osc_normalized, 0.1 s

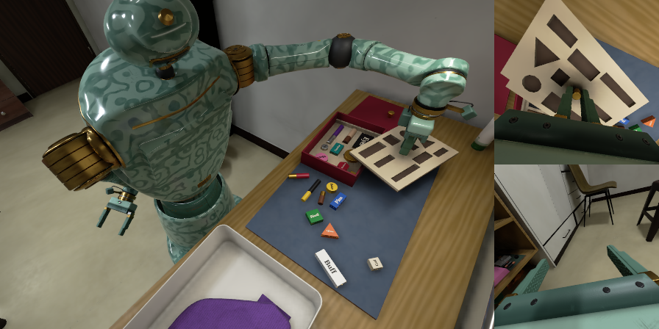R -132 -323 497, 36 -89 -28, -93 -36 -4, 110. L 623 391 847, 0 0 -100, 21 -98 0, 16. Base. Camera 657 -242 1367, -50 45 -74, 74 67 -9

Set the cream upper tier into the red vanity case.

[0.000, 0.000, 0.000, 0.000, 0.000, 0.000, -1.00, -0.027, -0.001, 0.003, 0.000, 0.001, -0.110, 0.99, 0.000, 0.000, 0.000]
